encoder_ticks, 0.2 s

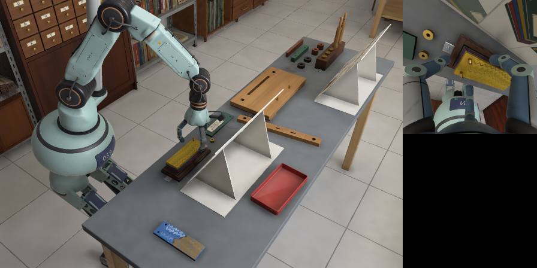R joints -11 18 110 -13 45 127, 416 53 65, -3 -13 -99, -27 -95 14, 83, tips 0 -49 147, 43 25 147, -43 24 146. Torso joints 195. Base. Camera 812 -952 1004, -27 72 -64, 94 34 -1
1922,2258,3300,1899,2564,3488,83,0,-49,147,43,25,147,-43,24,146,195,0,0,2048

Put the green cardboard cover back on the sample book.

1915,2235,3290,1906,2599,3485,83,0,-49,147,43,24,147,-43,25,147,195,0,0,2048
